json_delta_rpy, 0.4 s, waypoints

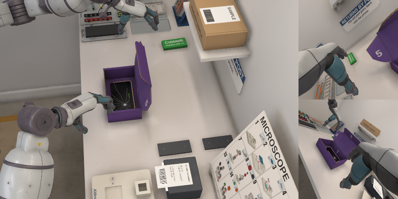R 679 -55 138, 33 11 -94, 79 51 34, 87, tips 21 -1 154, 30 107 155, 6 106 154. L 880 366 135, 12 9 -99, -99 4 -12, 119, tips 21 17 150, 29 -130 153, 6 -131 154. Base. Camera 759 -731 1132, 9 59 -81, 99 -15 0

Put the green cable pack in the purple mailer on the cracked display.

{"right": {"position": {"x": -17.8, "y": -54.1, "z": 9.2}, "rotation": {"roll": 8.1, "pitch": 3.0, "yaw": -20.0}, "grip": 0.47, "thumb": {"thumb_x": -0.1, "thumb_y": 16.5, "thumb_z": 0.1}, "index": {"index_x": 0.0, "index_y": -17.9, "index_z": 0.1}, "middle": {"middle_x": 0.0, "middle_y": -18.8, "middle_z": 0.0}}, "left": {"position": {"x": 105.7, "y": 6.3, "z": -12.1}, "rotation": {"roll": 7.2, "pitch": 4.5, "yaw": 5.1}, "thumb": {"thumb_x": 0.1, "thumb_y": -2.6, "thumb_z": 1.3}, "index": {"index_x": 0.1, "index_y": 0.4, "index_z": 0.2}, "middle": {"middle_x": 0.0, "middle_y": 0.3, "middle_z": 0.4}}, "base": {"forward": -0.6, "left": 0.3, "turn_left": 0.0}}
